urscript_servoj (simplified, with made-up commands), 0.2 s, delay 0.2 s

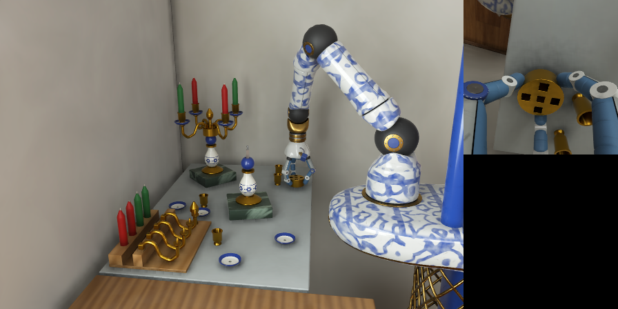R joints 16 37 -36 118 38 36 -66, 343 -288 827, 1 0 -100, 98 -21 1, 52, tips 0 -32 146, 27 15 146, -33 19 146. Torso joints 512. Base. Camera 258 1178 1395, 21 -93 -30, -98 -21 -3
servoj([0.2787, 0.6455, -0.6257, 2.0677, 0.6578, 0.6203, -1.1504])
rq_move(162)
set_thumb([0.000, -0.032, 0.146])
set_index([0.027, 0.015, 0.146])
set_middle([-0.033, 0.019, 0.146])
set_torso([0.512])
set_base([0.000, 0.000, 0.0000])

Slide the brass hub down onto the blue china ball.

servoj([0.0190, 0.4600, -0.8103, 2.0610, 0.4735, 0.7973, -0.9363])
rq_move(188)
set_thumb([0.000, -0.016, 0.140])
set_index([0.007, 0.004, 0.137])
set_middle([-0.013, 0.008, 0.139])
set_base([0.000, 0.000, 0.0002])
